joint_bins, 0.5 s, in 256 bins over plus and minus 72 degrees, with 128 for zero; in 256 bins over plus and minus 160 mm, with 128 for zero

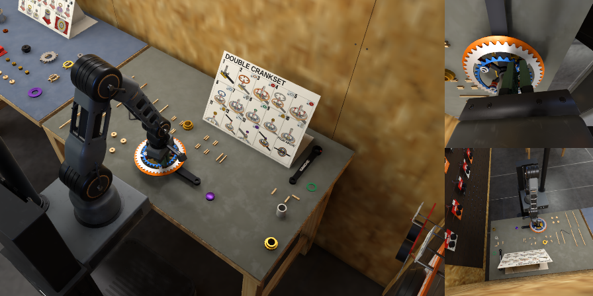R joints 5 17 142 0 21 76, 338 -25 87, 0 0 -100, -99 -16 0, 8. Torso joints 584. Base. Camera -278 -723 1273, 51 36 -78, 58 -82 0

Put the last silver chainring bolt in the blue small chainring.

128 131 128 128 125 128 0 128 128 128 128
